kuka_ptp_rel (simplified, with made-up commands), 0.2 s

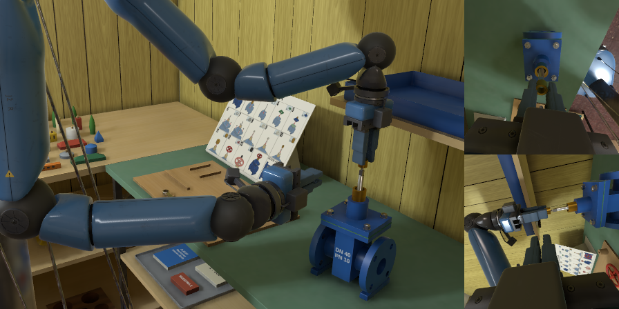R joints -7 -10 102 89 -40 2, 521 -16 1091, 68 73 0, 0 0 -100, 7. L joints -10 40 70 0 -110 -43, 646 117 1085, 0 0 -100, -80 -60 0, 18. Torso joints 820. Base. Camera 373 -938 1497, 0 93 -37, 100 1 2

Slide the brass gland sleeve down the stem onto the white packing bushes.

R: GRIP(8.5)
L: PTP_REL {A1 0.06, A2 -0.52, A3 -0.95, A4 0.00, A5 1.48, A6 -0.05}
L: GRIP(13.7)
